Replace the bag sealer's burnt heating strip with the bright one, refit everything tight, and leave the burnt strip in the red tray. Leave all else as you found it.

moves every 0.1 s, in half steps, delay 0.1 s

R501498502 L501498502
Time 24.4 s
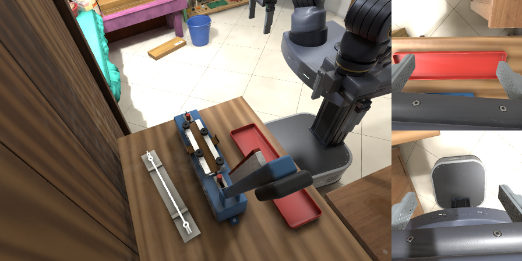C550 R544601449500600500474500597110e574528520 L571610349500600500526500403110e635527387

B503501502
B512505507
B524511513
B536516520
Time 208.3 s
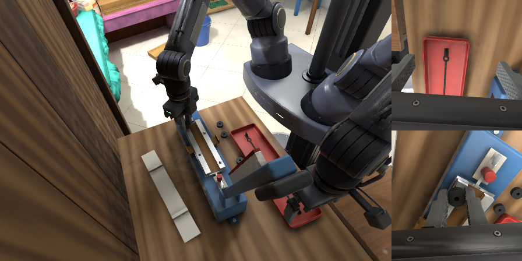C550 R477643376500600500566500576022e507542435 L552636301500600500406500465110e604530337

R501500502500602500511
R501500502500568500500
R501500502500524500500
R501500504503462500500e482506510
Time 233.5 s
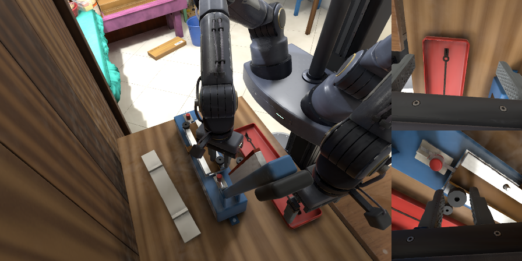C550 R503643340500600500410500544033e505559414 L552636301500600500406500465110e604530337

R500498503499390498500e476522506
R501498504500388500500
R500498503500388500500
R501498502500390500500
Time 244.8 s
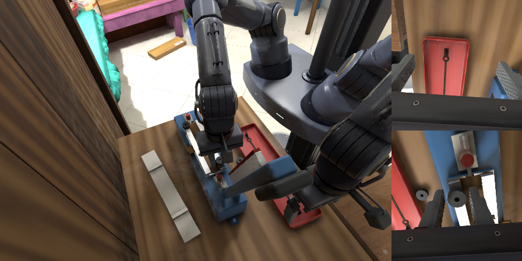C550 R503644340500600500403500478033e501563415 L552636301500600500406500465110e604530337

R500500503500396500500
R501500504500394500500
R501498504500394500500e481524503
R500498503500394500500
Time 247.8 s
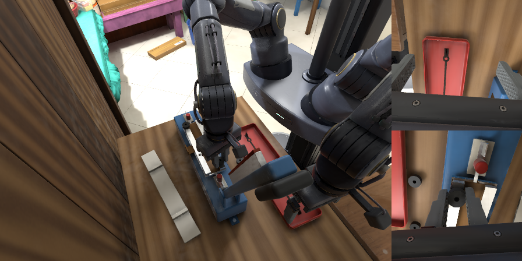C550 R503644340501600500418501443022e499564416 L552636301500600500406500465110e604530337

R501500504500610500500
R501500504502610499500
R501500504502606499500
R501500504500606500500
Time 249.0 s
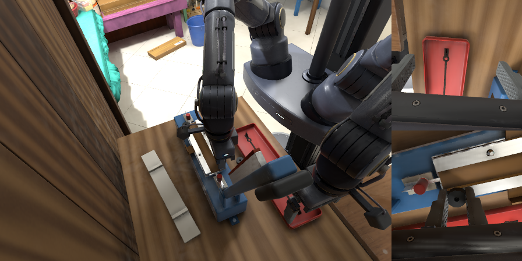C550 R503644340500600499483500599022e510555413 L552636301500600500406500465110e604530337

R500500503500546500500
R500500503500534500500
R501500502500524500500
R500498503500492500500
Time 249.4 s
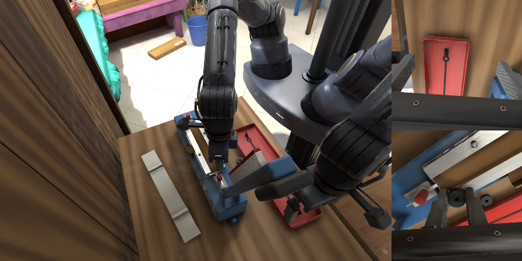C550 R503644340500600500512500599022e513554412 L552636301500600500406500465110e604530337

hold
hold
hold
hold
R500498503500498500514
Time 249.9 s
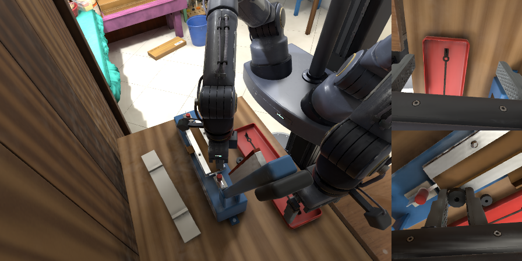C550 R503644340500600500510500600022e513554412 L552636301500600500406500465110e604530337

hold
hold
hold
hold
hold
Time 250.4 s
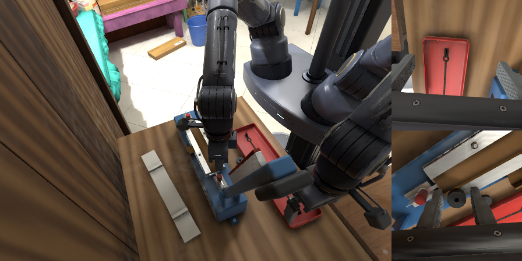C550 R503644340500600500509500600036e512554412 L552636301500600500406500465110e604530337

R503490503
R503474503
R512466511498494501500
R530472525500486500500
R550488541500476500503
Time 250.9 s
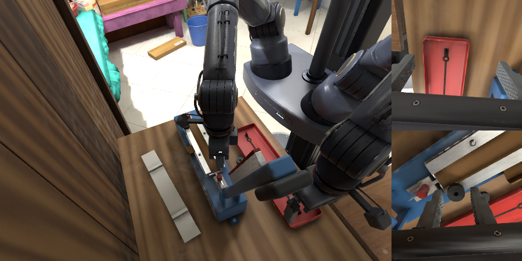C550 R504639341500600500507501600036e513552414 L552636301500600500406500465110e604530337

R566504554500464500500
R565528552500458500500
R548558540502456499500
R527572522502464499500
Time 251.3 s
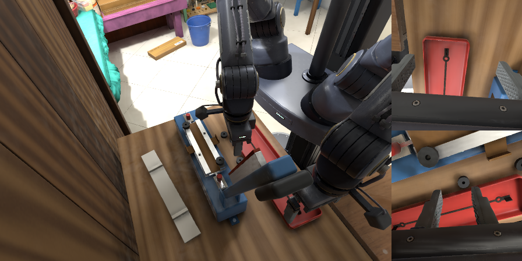C550 R516641350499600499483500598039e515545420 L552636301500600500406500465110e604530337

R511570509500476500500e482532479
R501554504500488500500e483528480
R500540503
R501522502
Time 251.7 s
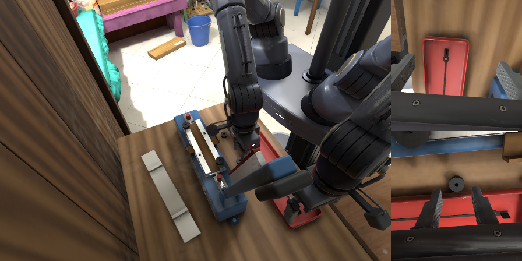C550 R519656353500600500464500593039e512551416 L552636301500600500406500465110e604530337

hold
hold
hold
R500516503
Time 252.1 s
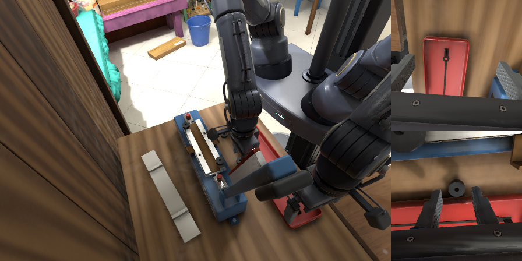C550 R519659353500600500463500593039e512552414 L552636301500600500406500465110e604530337

R500530503
R500532503
R501524502
hold
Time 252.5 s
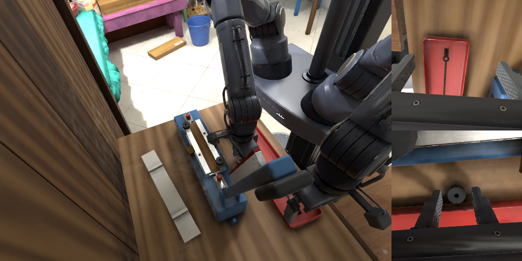C550 R519663353500600500464500593039e512554412 L552636301500600500406500465110e604530337

hold
R500498503499500498473
hold
hold
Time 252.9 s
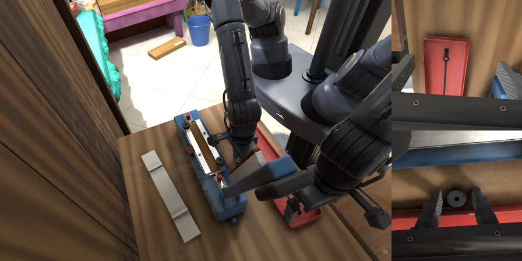C550 R519665353500600500464500593039e511555412 L552636301500600500406500465110e604530337

hold
R503500503
hold
hold
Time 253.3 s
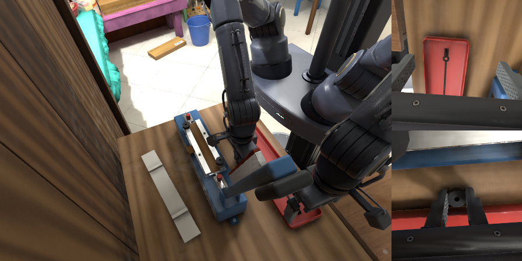C550 R519665353501600500464500593023e511555412 L552636301500600500406500465110e604530337

hold
R501480502
R501460502
R500446503498496501500
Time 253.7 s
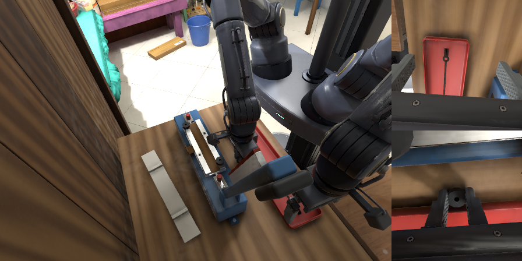C550 R519663353501600500464500593022e512554412 L552636301500600500406500465110e604530337

R500442503498484501500
R501444502500450500500
R501446502500416500500
R497450503500398500500e469506525
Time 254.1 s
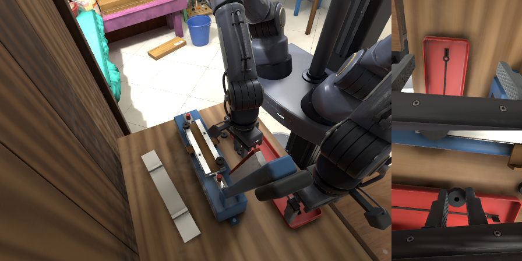C550 R520651353500600499441501580022e511549418 L552636301500600500406500465110e604530337

R493448501500390500500e466510525
R483452499500388500500e468514521
R475456498500386500500e469516516
R465468496500386500500e465524512
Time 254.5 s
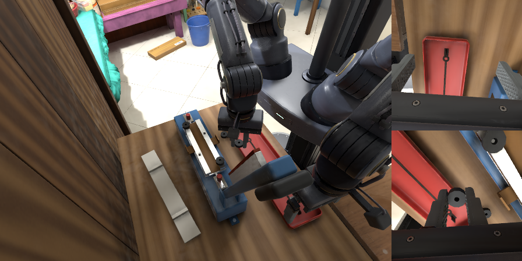C550 R517640352501600500401501512022e505551423 L552636301500600500406500465110e604530337

R456480496500384500500e464530508
R454490496500388500500e466534503
R451496493498386501500e467536502
R451498493498386501500e469538501
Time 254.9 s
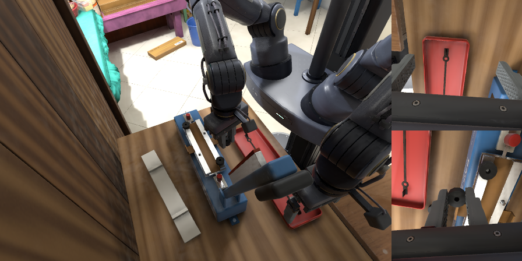C550 R507636351501600501426501433022e497557426 L552636301500600500406500465110e604530337

R449500494500386500500
R451500495500388500500
R451500495498386501500
R452502494498392501500
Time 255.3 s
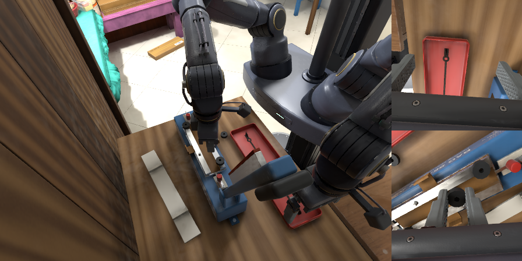C550 R496637349500600501503501400022e491565426 L552636301500600500406500465110e604530337

R458508494500404500500e483536496
R473516497500432500500e486532496
R487520501500466500500
R497512503498488501500
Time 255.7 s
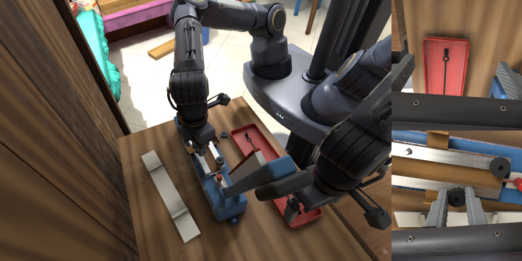C550 R488639348500600501558501419022e488571425 L552636301500600500406500465110e604530337

hold
hold
hold
R501500502
R501504502
